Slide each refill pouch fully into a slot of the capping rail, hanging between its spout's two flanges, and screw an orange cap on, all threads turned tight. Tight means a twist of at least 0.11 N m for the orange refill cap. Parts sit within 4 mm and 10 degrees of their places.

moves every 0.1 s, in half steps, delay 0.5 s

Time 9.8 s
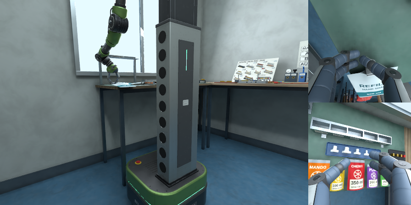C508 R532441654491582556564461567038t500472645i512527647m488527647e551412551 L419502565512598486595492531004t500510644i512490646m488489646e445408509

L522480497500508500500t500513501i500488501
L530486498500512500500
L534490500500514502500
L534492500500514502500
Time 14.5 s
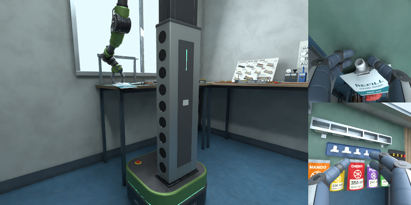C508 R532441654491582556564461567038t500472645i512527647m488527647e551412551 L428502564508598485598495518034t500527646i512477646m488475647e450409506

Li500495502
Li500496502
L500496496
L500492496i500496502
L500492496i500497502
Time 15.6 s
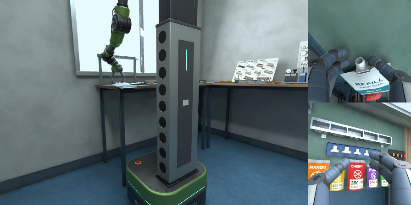C508 R532441654491582556564461567038t500472645i512527647m488527647e551412551 L428501564508598485598495518041t500528646i512467648m488473647e451410506

L504496492504496500500i500501500
L507496490506496498500
L505498490506496498500
hold
L502500496
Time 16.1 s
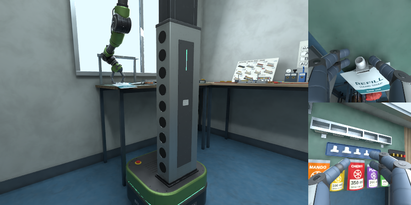C508 R532441654491582556564461567038t500472645i512527647m488527647e551412551 L428501564508598485598495518038t500528646i512472647m488473647e451410505

hold
hold
L500502500500500502500t500491500i500509500m500509500
L500504500500502502500t500488500i500512500m500512500
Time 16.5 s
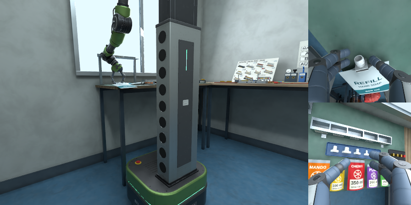C508 R532441654491582556564461567038t500472645i512527647m488527647e551412551 L428501563509599488598494520038t500528646i512473647m488473647e452410503

Lt500488500i500512500m500512500
Lt500498499i500502499m500502499
Lt500495498i500504498m500504498
Lt500492497i500505498m500506498
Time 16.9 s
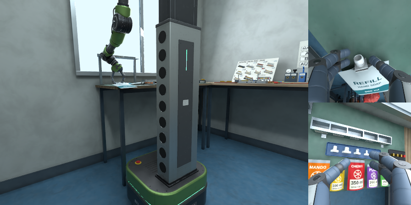C508 R532441654491582556564461567038t500472645i512527647m488527647e551412551 L429501563509599488598494520035t500527646i512474647m488474647e453410502

Lt500491497i500507498m500507498
Li500505499m500507498
Lt500495498m500509497
hold
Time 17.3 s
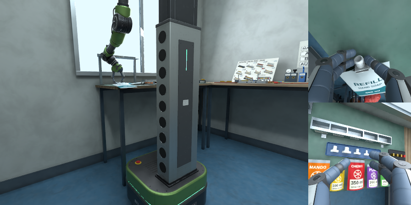C508 R532441654491582556564461567038t500472645i512527647m488527647e551412551 L429501563508599488598494520017t500517645i512484646m488483646e452410503

hold
L500492498500500502500t500494498i500502500m500510497
L500484498502500502500t500491497i500504499m500513496
L498476502504500504500t500490496
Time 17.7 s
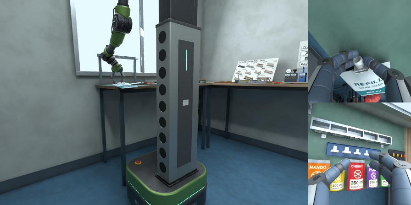C508 R532441654491582556564461567038t500472645i512527647m488527647e551412551 L428501563508599488598494520010t500514644i512490644m488483646e452410503

L496472506508500504500t500490496m500514495
L491464510512498509500i500502499
L487458513514498509500
L487458515513498511500m500515495
L489464513512500509500
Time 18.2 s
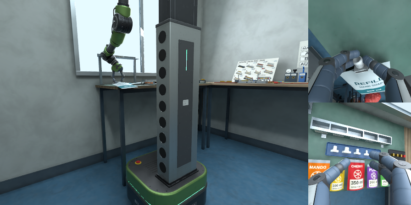C508 R532441654491582556564461567038t500472645i512527647m488527647e551412551 L428499563507599489598495519008t500513644i512493644m488483647e453411502

L494478508
hold
hold
hold
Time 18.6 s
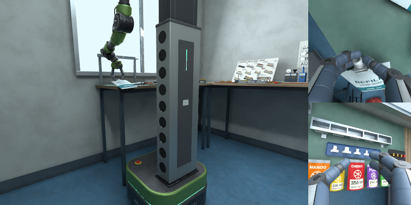C508 R532441654491582556564461567038t500472645i512527647m488527647e551412551 L426493566502600496598499520007t500513644i512495643m488483647e456411498

L498480506504498502500
L493456514508498506500
L487426523513496511500
L482408531519494517500
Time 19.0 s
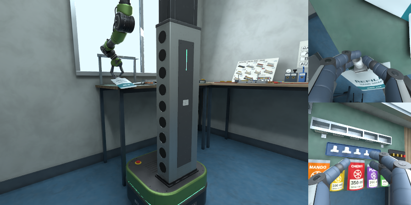C508 R532441654491582556564461567038t500472645i512527647m488527647e551412551 L425490567500600499598501520007t500513644i512495643m488483647e457411496

L480400537527494522500t500491497m500516494
L478404539535494524500
L478414539539496526500
L478424535541496526500
L480430535540496528500
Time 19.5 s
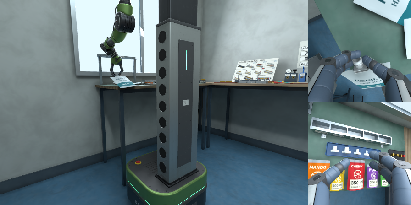C508 R532441654491582556564461567038t500472645i512527647m488527647e551412551 L424482570496600504598503522007t500513644i512495643m488483647e459412494

L480434533540496528500
L480436533538498530500
L480436531538498530500
L480434531538498530500
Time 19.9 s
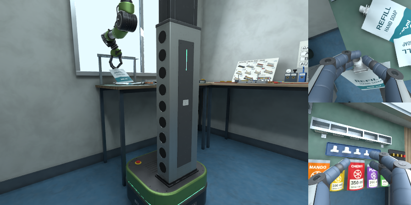C508 R532441654491582556564461567038t500472645i512527647m488527647e551412551 L419466577481595523596513526007t500513644i512495643m488483647e463412488

L480434531538498530500
L480434531538498532500
L478436531536498534500
L478438533536498534500
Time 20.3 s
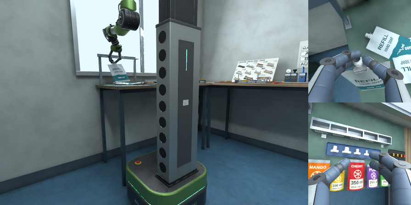C508 R532441654491582556564461567038t500472645i512527647m488527647e551412551 L416455584465583543592522532007t500513644i512495643m488483647e467411482

L476442533534498534500i500501500m500517493
L476450535532496534500
L474462535528496532500
L474480537521496525500
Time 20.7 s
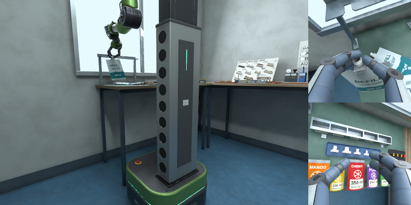C508 R532441654491582556564461567038t500472645i512527647m488527647e551412551 L412443590451564560587530539007t500513644i512495643m488483647e470411477

L472496536513498519500
L474508535
L476512529
L485508519
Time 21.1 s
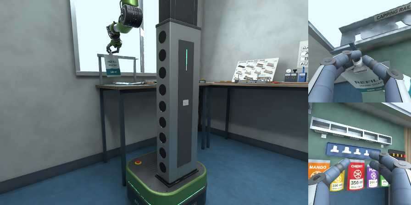C508 R532441654491582556564461567038t500472645i512527647m488527647e551412551 L407433597439540569579538547006t500513644i512495643m488483647e470411476

hold
hold
hold
hold
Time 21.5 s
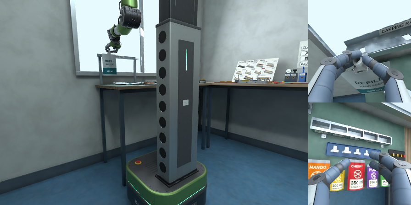C508 R532441654491582556564461567038t500472645i512527647m488527647e551412551 L402432603435528571574543552006t500513644i512496643m488483647e467411480

hold
L496504506502498502500
L491508516502496502500
L487512519502496502500t500492498m500517493
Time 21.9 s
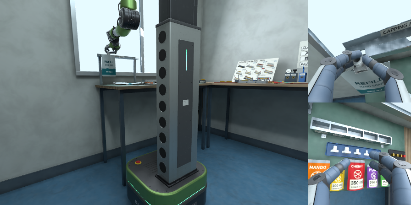C508 R532441654491582556564461567038t500472645i512527647m488527647e551412551 L401433605435528571574543552006t500513644i512496643m488483647e467411482

L487512517502496502500
L489510513
L491508510t500490496i500501500
L494506508
